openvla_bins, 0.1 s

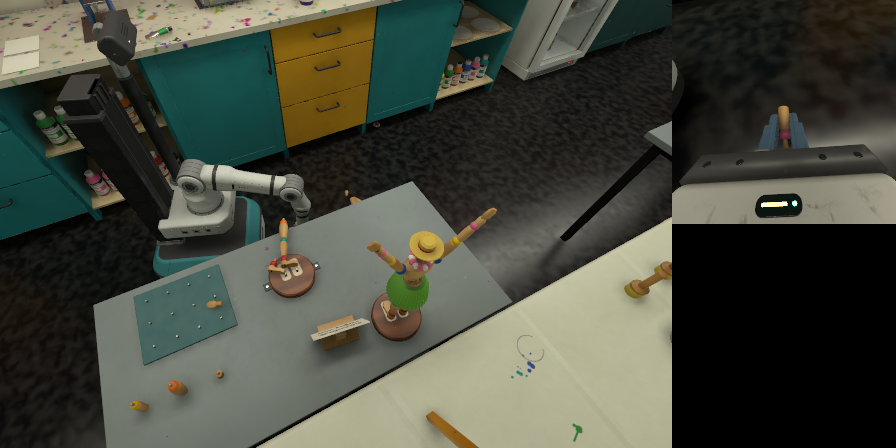R -223 10 1959, -25 -23 94, 95 -25 19, 15. Base. Camera 1662, 1 -57 -82

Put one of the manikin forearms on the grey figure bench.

130 115 112 132 123 122 0 128 128 128
